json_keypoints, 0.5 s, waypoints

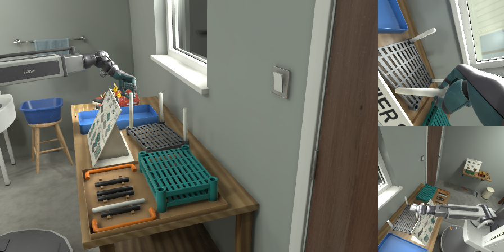R 670 184 266, 13 -49 -86, 96 29 -2, 0, tips 15 34 122, 15 64 122, 7 33 73, -8 29 66, -17 31 59. Base. Camera 618 -1507 738, 19 91 -36, 98 -21 -2
{"arm": {"points": [654.5, 242.6, 370.1, 660.1, 181.3, 266.6, 679.3, 187.1, 266.1], "thumb": [14.6, 33.8, 121.8], "index": [15.5, 64.1, 122.5], "middle": [6.7, 33.1, 73.1], "ring": [-8.1, 29.1, 65.9], "little": [-17.3, 30.6, 58.8]}, "base": [0.0, 0.0, 0.000]}

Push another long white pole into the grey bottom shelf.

{"arm": {"points": [653.1, 381.3, 349.8, 641.1, 319.9, 247.0, 661.1, 318.6, 247.3], "thumb": [15.5, 42.0, 119.1], "index": [15.8, 58.1, 121.5], "middle": [6.7, 32.9, 73.2], "ring": [-8.7, 29.3, 64.3], "little": [-16.1, 30.8, 59.9]}}
